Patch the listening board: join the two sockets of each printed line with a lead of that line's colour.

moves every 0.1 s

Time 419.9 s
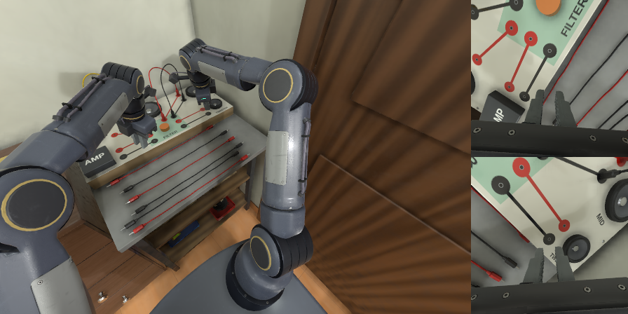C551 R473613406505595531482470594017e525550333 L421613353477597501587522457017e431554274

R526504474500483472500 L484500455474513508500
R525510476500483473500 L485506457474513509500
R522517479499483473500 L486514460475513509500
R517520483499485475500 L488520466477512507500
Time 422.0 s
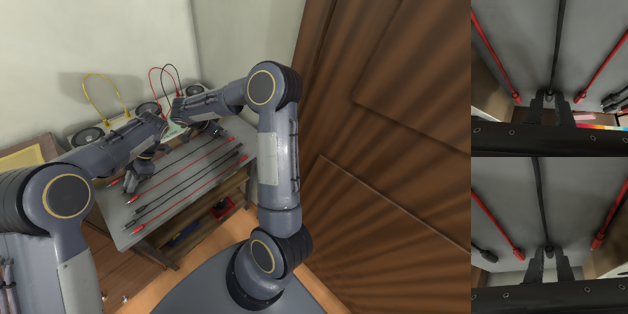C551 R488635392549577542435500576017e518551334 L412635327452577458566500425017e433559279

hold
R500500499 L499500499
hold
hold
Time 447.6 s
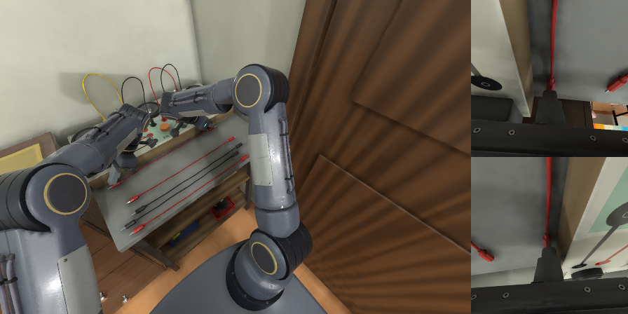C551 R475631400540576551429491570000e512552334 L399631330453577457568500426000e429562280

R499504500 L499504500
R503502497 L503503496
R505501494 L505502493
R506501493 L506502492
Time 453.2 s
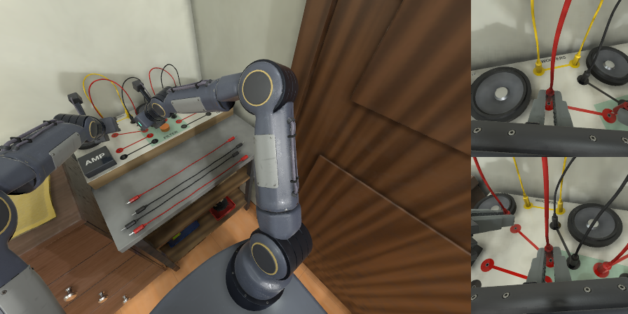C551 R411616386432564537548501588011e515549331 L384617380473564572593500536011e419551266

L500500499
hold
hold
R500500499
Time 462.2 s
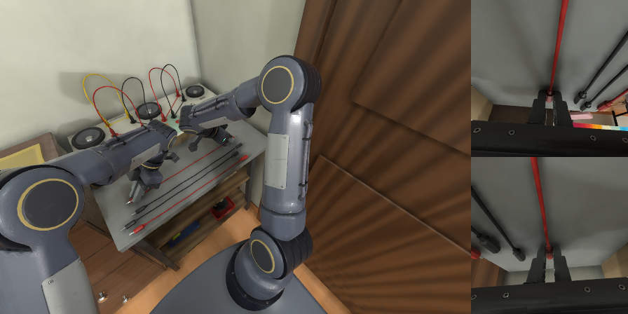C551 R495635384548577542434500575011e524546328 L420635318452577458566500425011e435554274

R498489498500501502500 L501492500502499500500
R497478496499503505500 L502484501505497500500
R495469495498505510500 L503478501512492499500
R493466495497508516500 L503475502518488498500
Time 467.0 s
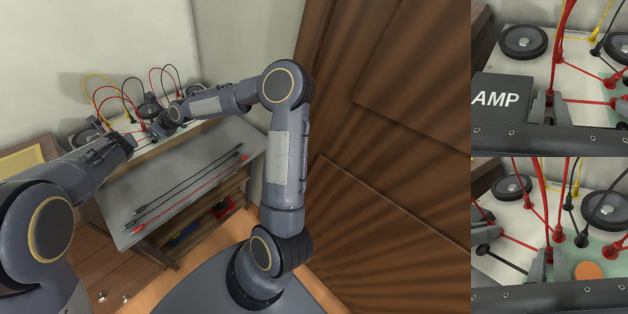C550 R418622379426562526533500595011e525550334 L396622360449563559576500565011e446543262

hold
hold
hold
R501499498499500498500 L500499498499499499500
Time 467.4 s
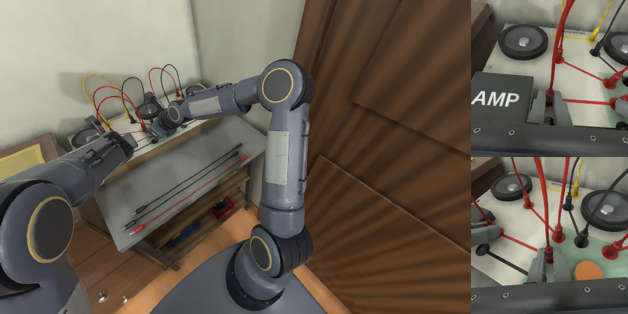C551 R418622379426563526533500594011e525550334 L396622360450563559576499565011e446543262

R501498498 L500498498
hold
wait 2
R501498498500500500510 L500498498500500500510
R501498498500500500506 L500498498500500500506
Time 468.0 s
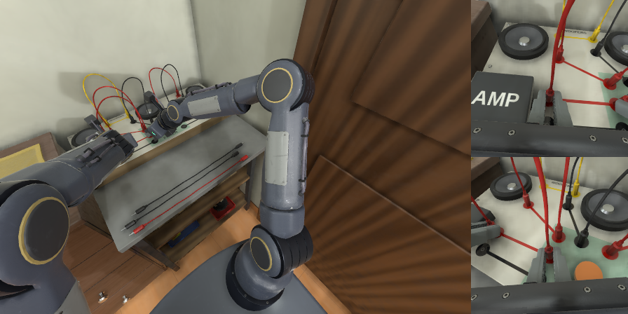C551 R418622379427564525533500594011e524550333 L396622360450564558575499566011e445543261

hold
hold
L501500499
hold
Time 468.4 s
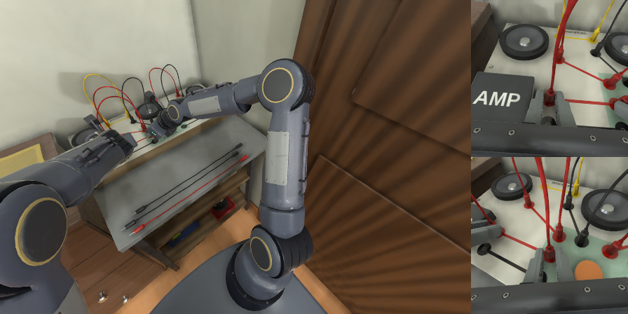C551 R418622379427564525533500594017e525550333 L396622360450564558575499566017e444543261

R505495498 L503497496
R514488495500499499500 L508490490499501500500
R522483492501498495500 L512485484495503501500
R526484490502495490500 L514485481489508501500
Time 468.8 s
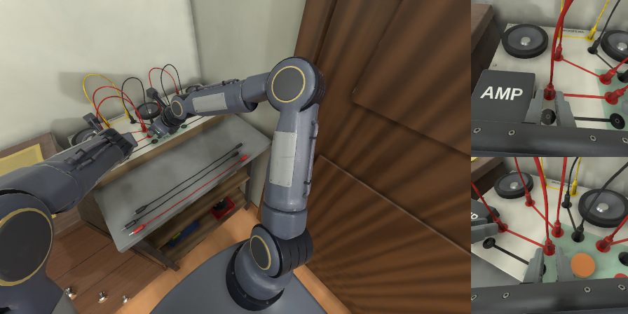C551 R424618377429566524532499595017e529547330 L399618356451566557577502564017e443540256

R531489490503492484500 L515489477483513501500
R539494491504489479500 L516492471478516501500
R546496489505488476500 L518494465474518502500
R550498489505487474500 L519496462473519502500
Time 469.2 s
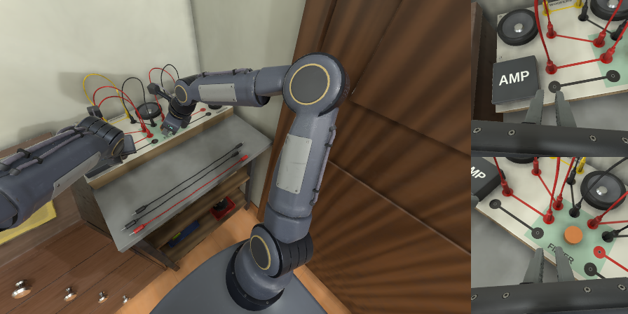C551 R437615374444580520518488598017e535542322 L405615347459578547587518546017e432537246

R550498489505487473500 L519498461472520502500
R550498489505487473500 L518499461472520502500
R549498489505487473500 L518500462472519502500
R550499489505487473500 L519499461472520502500
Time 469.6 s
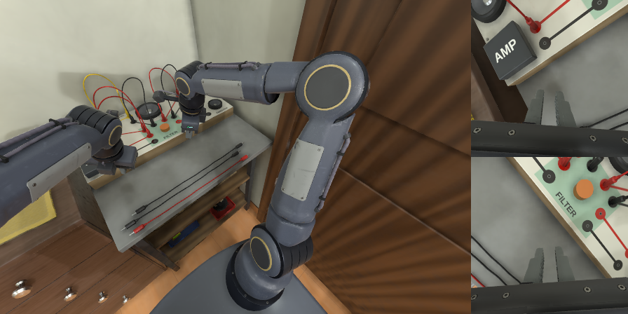C550 R461614369479596519489478597017e537539315 L414614328467592519594533503017e429536243

R550499490505487474500 L518499462472520502500
R550499489505487473500 L518499461472519502500
R551499489505487473500 L519501461471519502500
R549499489505488474500 L518503462472519503500
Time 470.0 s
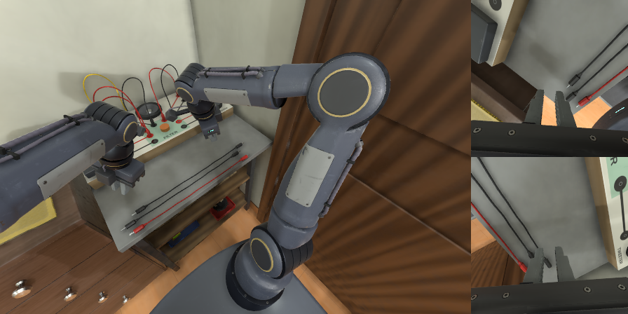C550 R483614364512596525462481591017e540537309 L422614312465593490588529462017e430536244

R548504490505488474500 L517508464473519503500
R546513490504487474500 L516516467473519502500
R537519492504488476500 L512521474475517502500
R525522494504491480500 L508522482479514502500
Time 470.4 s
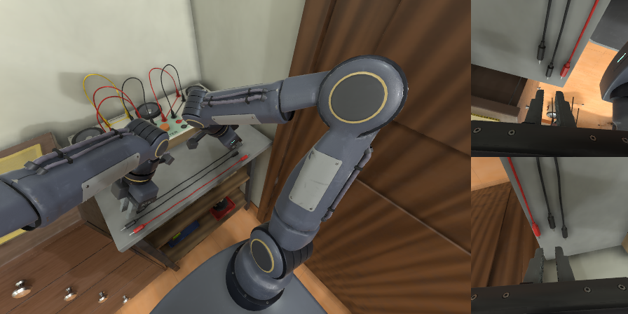C550 R502619361541584536441494581017e541536307 L429620298455583466572510431017e433538251

R516524495503494487500 L505522488486510501500
R511524496501496492500 L504521492492506500500
R507519497 L502517495
R503511498500500499500 L500510498499500500500
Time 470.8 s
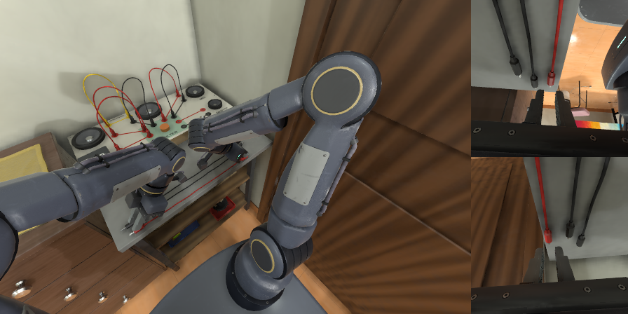C550 R508628359549577541436501576017e538538312 L430629295451577459564500423017e435541257

R501505499 L500504498
L500501499
hold
hold
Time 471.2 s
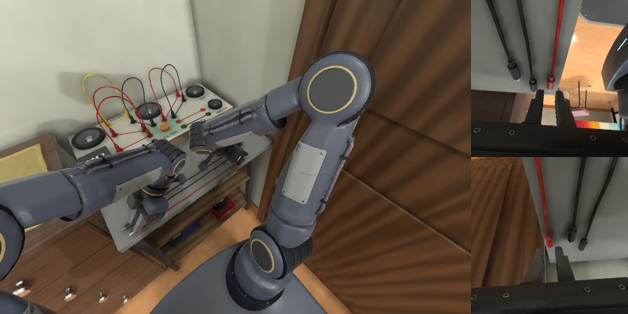C550 R508630359550577541436501577017e537538313 L430630295451576458564500423017e435542258

R499505499 L501506500501500500500
R499510499500500501500 L501512500
R499511499 L501512500501500500500
R500508499 L501509499
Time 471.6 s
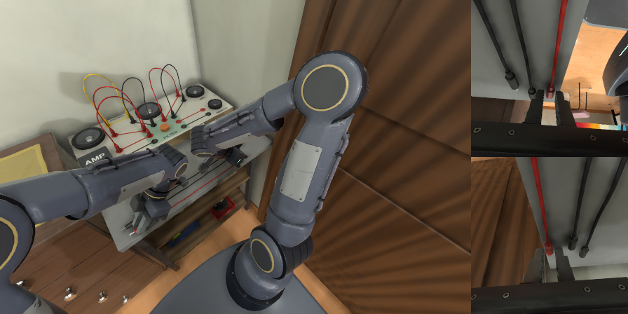C550 R507634359549577541436500577017e536539315 L431634295451577459564501423017e436543260

R500505498 L500505499
hold
hold
R499499500500500500483 L500500499500500500483
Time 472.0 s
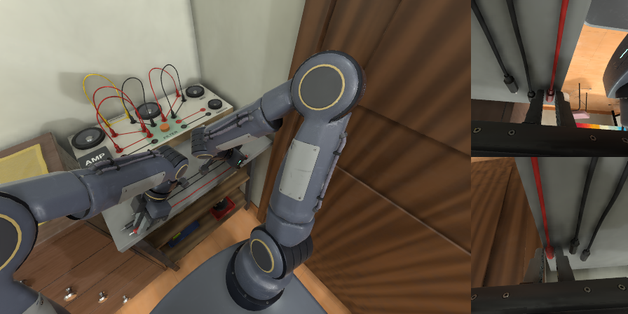C550 R508635359549577541436500577017e535539316 L431635295451577459564501423017e436543261

hold
R500499499
hold
hold
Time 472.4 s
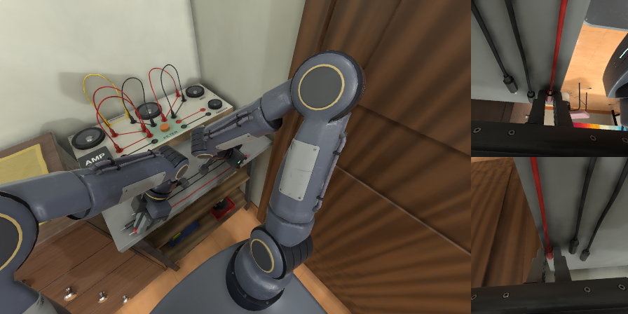C550 R507635359549577541436500577011e535539316 L431635295451577459564500423011e436543261

hold
hold
hold
R499490498500501501500 L502488500502499500500
R497480497501502504500 L503475502504498499500
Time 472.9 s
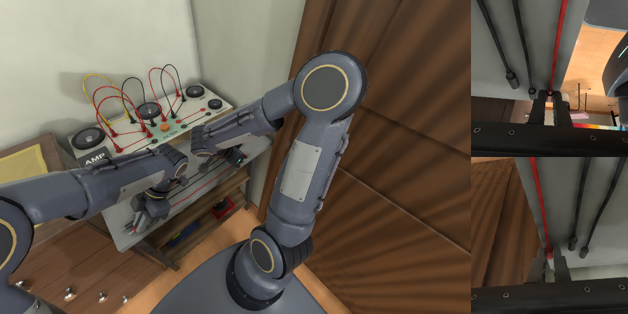C551 R507632359548578540437499577011e536539314 L431632295451577460565502424011e436542260

R495472495501506510500 L505464505509495497500
R494468496501511516500 L506461510515492495500
R490463502501515522500 L507460523520488494500
R485461510501517525500 L508464538523486493500
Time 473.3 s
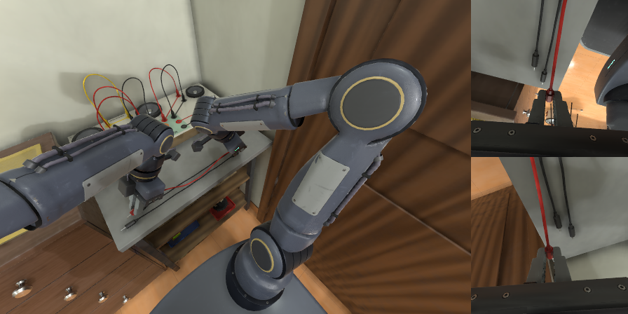C550 R503618360533588535454483587011e544536303 L434615303462589474576513436011e433537249

R480469522501518527500 L506477551525486493500
R475480532501519527500 L505489559526486493500
R475491537501519526500 L504497561525486493500
R474495540502519528500 L504498563526486492500
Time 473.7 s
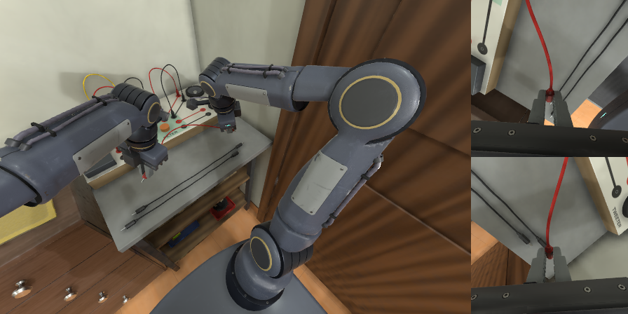C550 R494611371509595530485472595011e545536302 L436611325474596498587523457011e433538252

R474497540503519528500 L504499562527486492500
R474498539502518527500 L505499562527486492500
R475499539502518527500 L504499561526486493500
R475498540502519528500 L504499562526486493500
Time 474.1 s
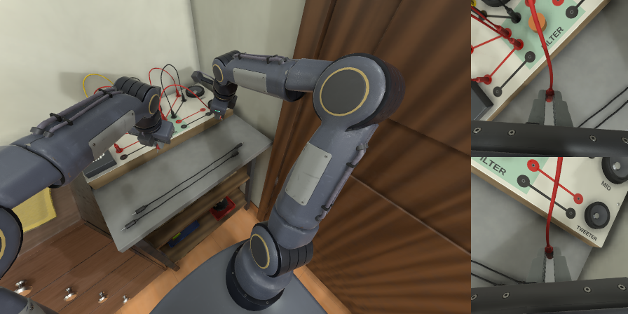C551 R482610392475590536529472591011e542537309 L438610356482592535597522491011e434542258

R474498539502518527500 L505499561526486492500
R474498538502518527500 L504499561526486492500
R475500537502518526500 L504499559525487493500
R477502534502517525500 L505500555524488494500
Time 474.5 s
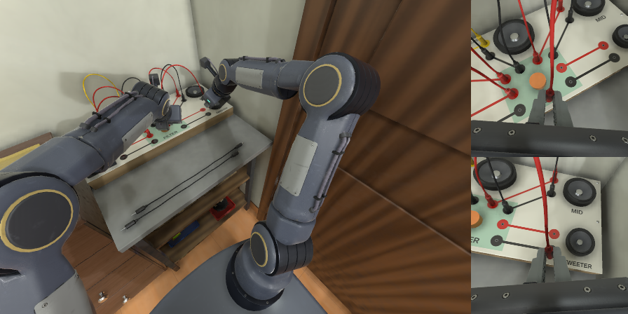C551 R471610409454575547561488579011e540541317 L440610382482576562598510517011e440548268

R481504528502514521500 L504503545520490495500
R484507521501510516500 L504507536515492496500
R487512515501505509500 L502513527509495498500
R491516511500502503500 L502518521504498499500
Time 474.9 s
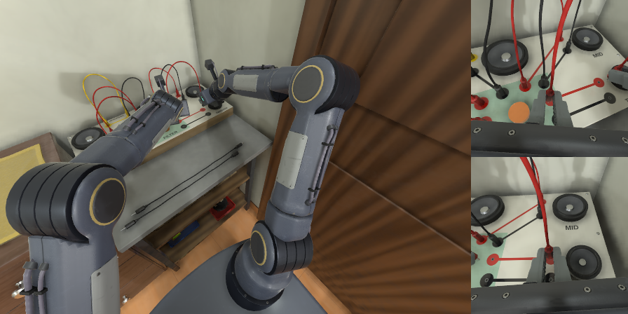C551 R465614418446564555572500570011e538545325 L441614397478564573596501528011e448556277

R495513505500501501500 L501515512
R498506500 L500508503
R500501498
L500500498
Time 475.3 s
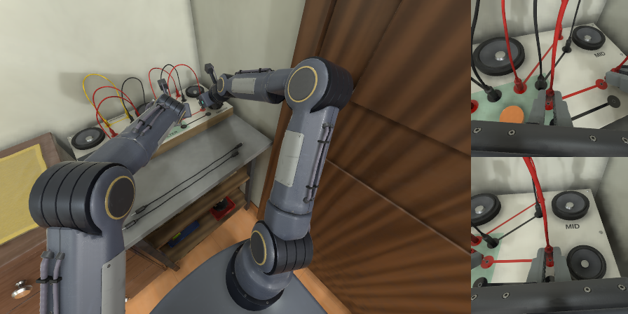C551 R464617419446564555572500569011e537547328 L441617399478564574596500528011e448559280

hold
hold
hold
R499501498 L500501498
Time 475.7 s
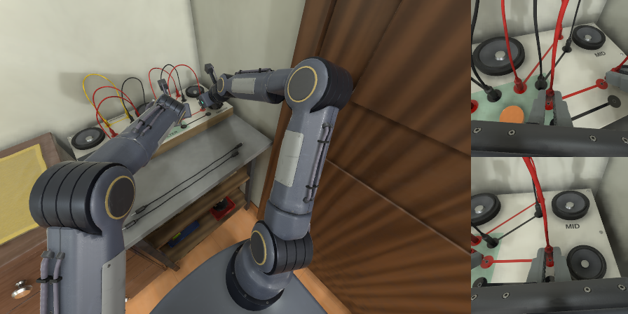C551 R464617419446564555572500569011e537547328 L441617399478564574596500528011e448559280

R499503498 L500503498
R499505498 L500504498
R500505499 L500504499
R500505499 L500505499
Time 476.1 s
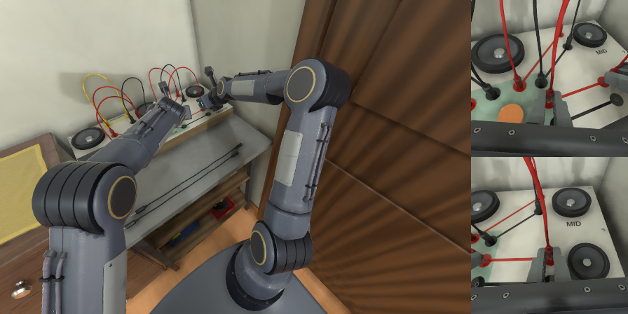C551 R464619419446564555572500569011e537548329 L441619399478564574596500528011e449560281

R500504498 L500505499
R500505498 L500506498
R500507498 L500508498
R500507498 L500509498
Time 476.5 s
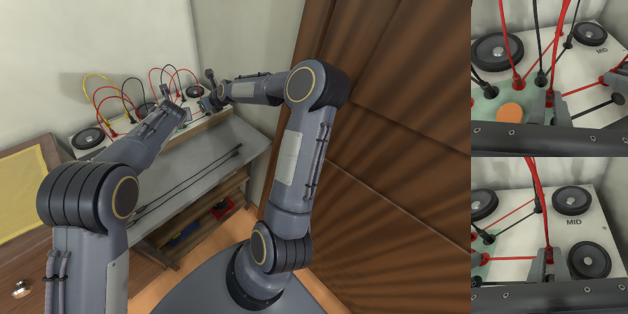C550 R464621419446563556572500569011e537548330 L441620400478563574596500528011e450560281

R500508498 L500510498499500499500
R500510498 L500511498
R500511498 L500513498
R500512498 L500515498
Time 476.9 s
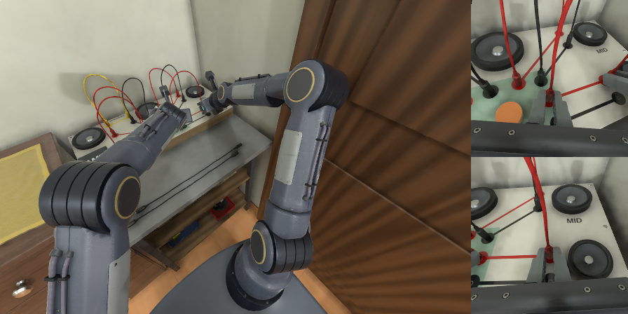C550 R464622420446562557572500569011e537549331 L441621400478562575596499528011e450560282

R500512498 L500517498
R501515498 L500519498
R501517497 L500520498
R500500500500500500500 L500500500500500500500
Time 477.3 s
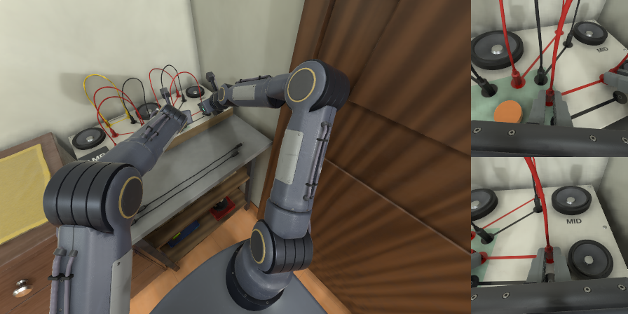C550 R464622420445561558572499569011e538550332 L441622400478561576596499528011e451560282

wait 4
R500500500
hold
R500499500 L500499500
R500498500 L500498500
hold
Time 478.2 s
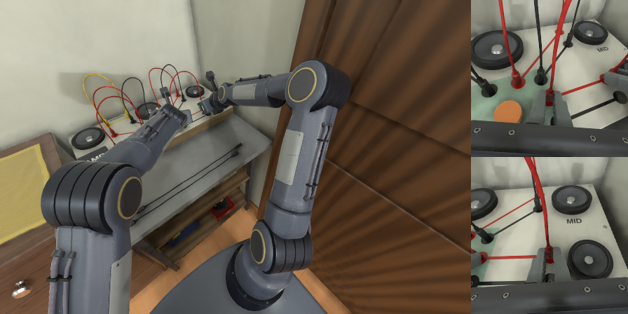C551 R464622419445562557572500569011e538549330 L442622399478562575596500528011e451560281

hold
R500498500500500500510 L500498500501500500510
R500498500500500500506 L500498500501500500506
hold
hold
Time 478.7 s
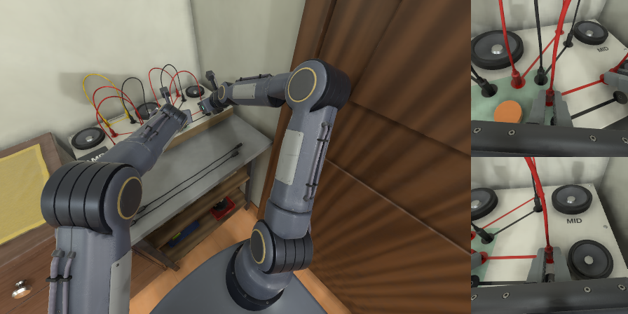C551 R464622419445562556572500569011e538549330 L442622399478562575596499528011e451560281

hold
hold
R501496496 L501495494500500500500
R506491492501500499500 L503488485
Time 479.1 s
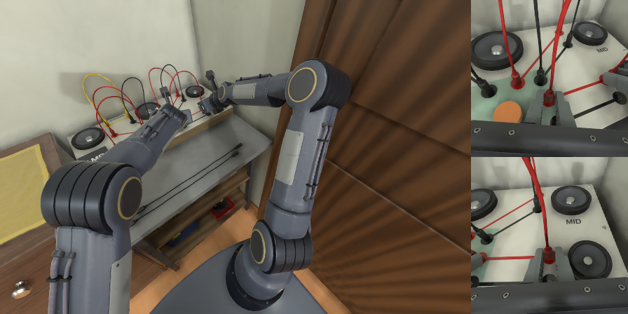C551 R464622419446562557572500569017e538549330 L442622399478562576596499528017e451559280

R511487487501498496500 L504483476496502501500
R513487485500493490500 L503484472490505503500
R513489484499489483500 L500489467484509504500
R516490480499485477500 L495493460479512506500
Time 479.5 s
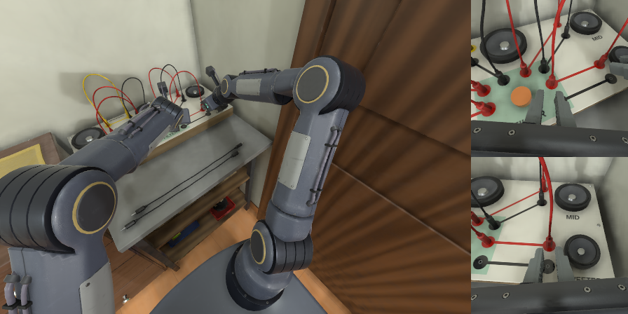C551 R469617413450569552565490576017e539544323 L443616388481570568598506521017e445551273

R520491476499483474500 L492495452476513507500
R523494475499482473500 L491498450475514507500
R522497474498482472500 L490499450474514507500
R522498473498482472500 L489499449474514508500
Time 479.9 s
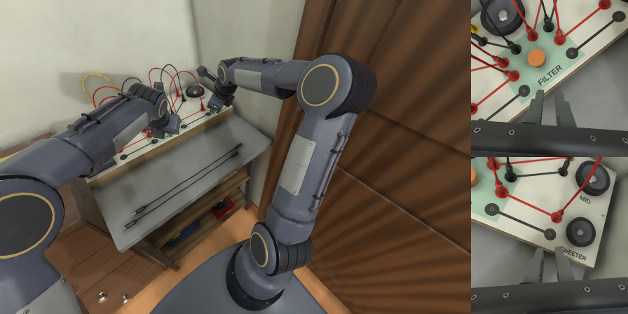C551 R479614403469587539534471590017e539541318 L439614367484589543598520495017e436547266

R523498473499482472500 L489499449474514508500
R523499472499481472500 L490499448473514508500
R522499472499481471500 L489499448472514508500
R522499473499482472500 L489499449473514507500
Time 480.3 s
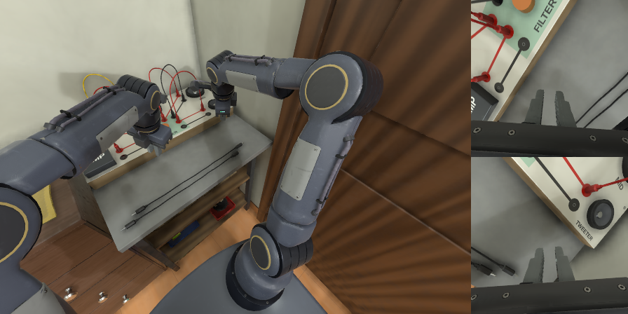C551 R489614391498594533494467594017e539539314 L435614345478597510591524466017e433545263

R521501474498482473500 L489499450474513507500
R522505474498481472500 L489500448473513508500
R520510476499482472500 L490504450474514508500
R517517478499482473500 L490512453474514508500
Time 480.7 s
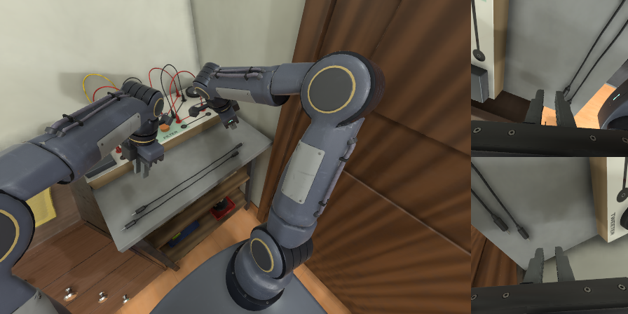C550 R498616381527590535457479588017e538538312 L430614324467592479579515440017e434544261

R513521483499483475500 L491518460476512508500
R509520489499487479500 L494522472480510506500
R505518493499491485500 L497524481485508504500
R503518495500494491500 L498525487492504503500
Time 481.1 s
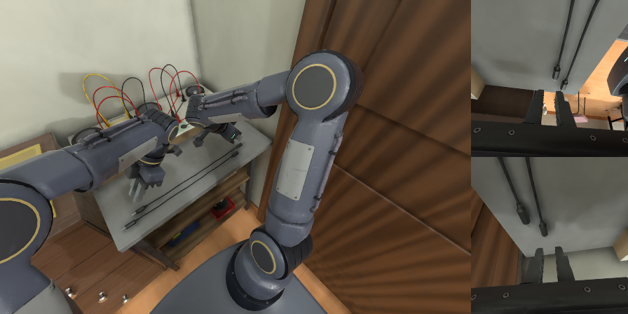C551 R503625376546579541436497577017e533539316 L427623311454579460567501426017e435546265

R502515496500497496500 L499521491497502501500
R501509497 L499512495499501500500
R500504498 L500505498
hold
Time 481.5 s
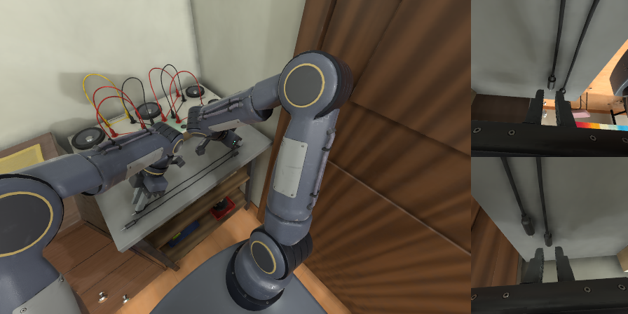C551 R503630375548577542434500575017e531540318 L427630309452577458566500424017e436548267

hold
hold
R500505498 L501506499
R500510498 L501512498
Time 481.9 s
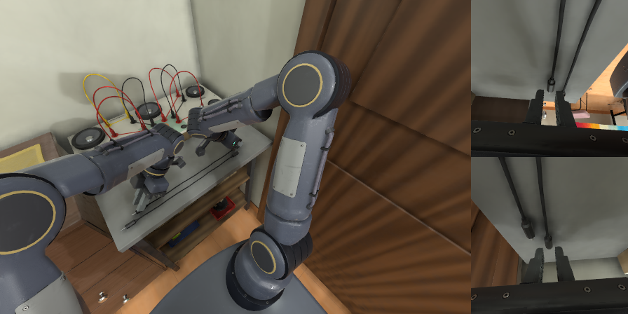C550 R503631375548577542434500575017e531540319 L427631309452577458566500424017e436548268

R500511499500501499500 L500512498500499501500
R500508499 L500508498
R499505498500500500500 L500505499
R500501498 L500502499
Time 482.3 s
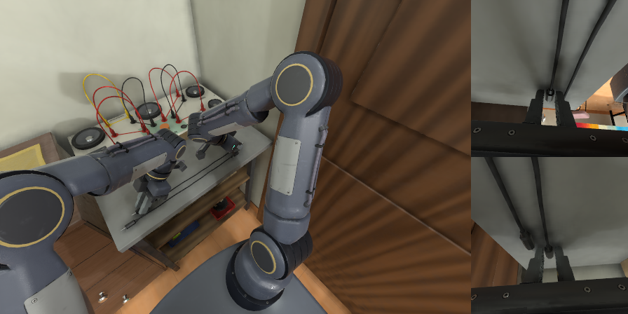C551 R503635375549577542435500576017e529541321 L427635309452576458566500425017e436549270

hold
R500499499500500500483 L500500499500500499483
hold
hold
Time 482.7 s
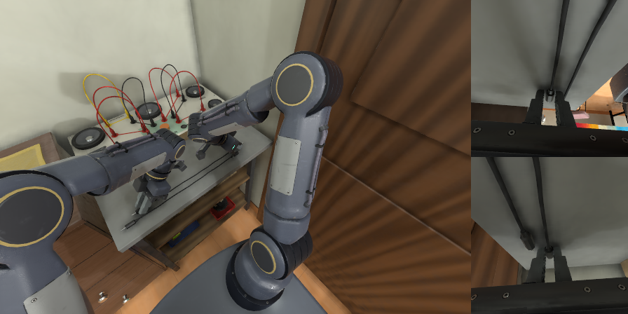C551 R503635375549577542434500576012e529541321 L427635309452577457566500425017e436549270

hold
hold
hold
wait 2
R498489498500501502500 L501492500502499500500
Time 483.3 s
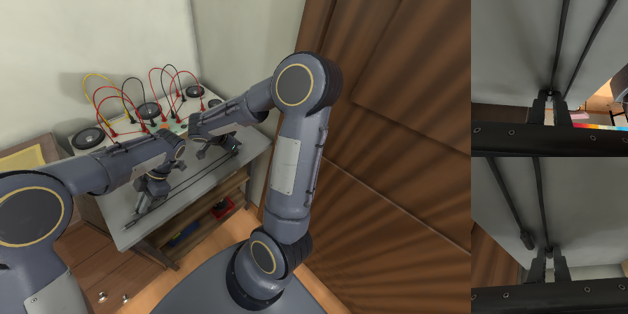C551 R503635375549577542434500576011e529541321 L427635309452577457566500425011e436549270

R497478496500503505500 L502484501505497500500
R496470495499506510500 L503478501511493499500
R493467495498509515500 L504476502517489498500
R485464495497512521500 L503471505522486497500
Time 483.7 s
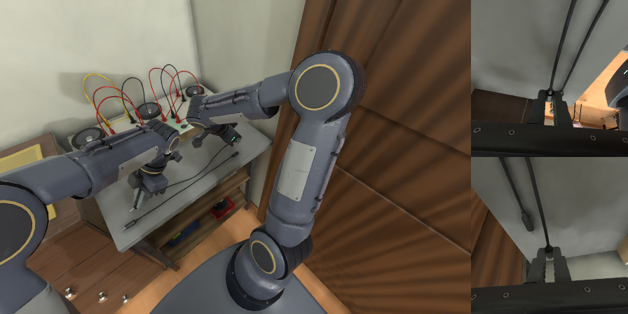C551 R502626374542582538440495580011e535538313 L428628310456582463572508431011e434544262

R477463494497513524500 L501468508525484496500
R467471495497514525500 L497470513526483496500
R458482497497514526500 L492474518525483496500
R453490498497515526500 L487480524526482496500
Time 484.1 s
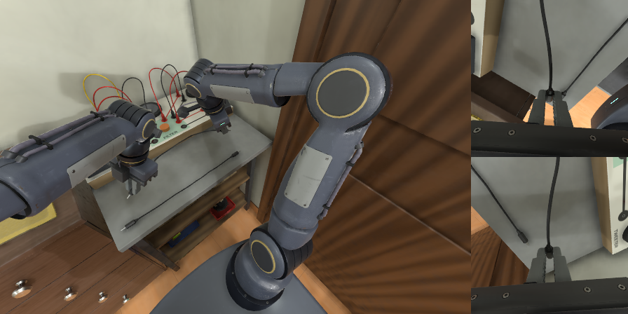C550 R487612372513595527465479591011e539537309 L427614316468594490588526460011e431537248

R452495498497515526500 L483487526527483497500
R452498499497514526500 L481493527527483497500
R451498499497514527500 L480495528527482496500
R451498499497514527500 L480497528526483496500
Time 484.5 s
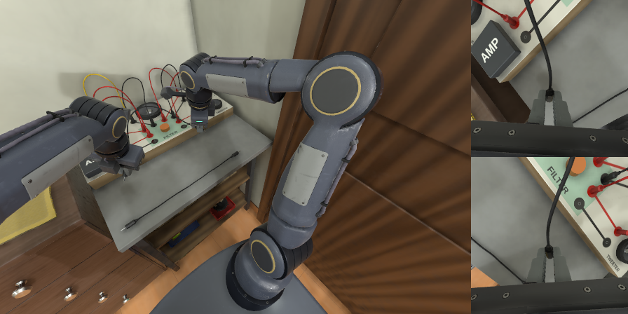C550 R466610372480595523496476597011e538537311 L420611329472594520596529497011e428535241

R453498498497514526500 L480498527526484497500
R453498498497515526500 L480498528527483497500
R453498498497514526500 L481498528527483497500
R453500499497514525500 L481500527526483497500
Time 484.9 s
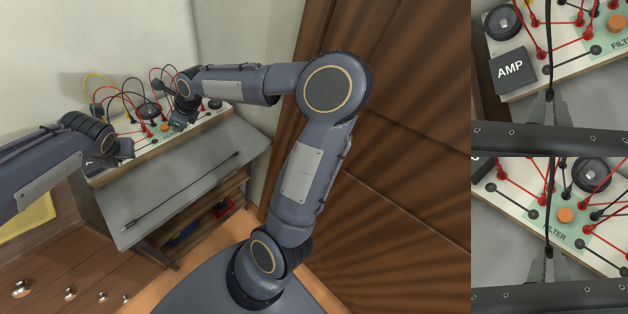C550 R445609372451583526525485596011e536538313 L411610341468582547593519531011e429535240

R456502499497513524500 L482503525524484497500
R464504498498511520500 L485505520520487498500
R472507498499508516500 L490508515516490498500
R479512497500505509500 L493511511510494499500
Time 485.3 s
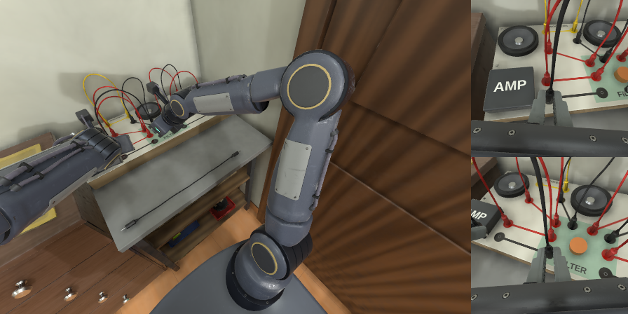C550 R429611372433567533543499590011e530539317 L404612351460567563585502552011e436535245

R483516498500502504500 L495513508
R490513498 L497510503501499500500
R497507499 L499506500
hold
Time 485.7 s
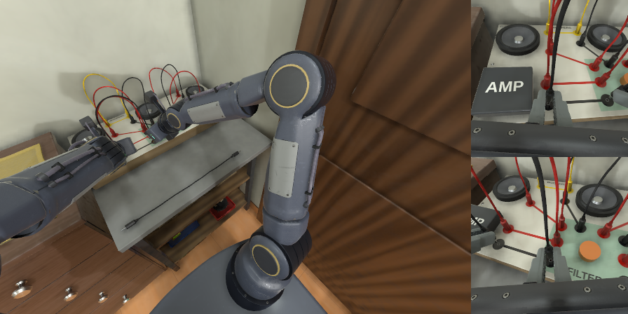C551 R425617372431564534545500589011e525540319 L403617353458564564584500555011e441537250

R501500499500500500500
L500500499
hold
R500500499
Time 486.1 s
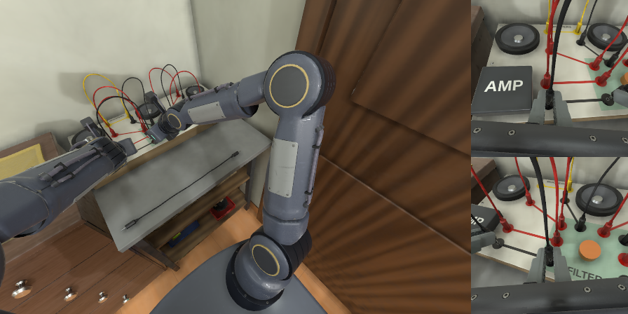C550 R425617372431564534545500589011e525540319 L403617353458564564584500555011e441537250

R500502499 L500500499501500500500
R500504499 L500502499
R500504499 L500504499
R500505499 L500505499
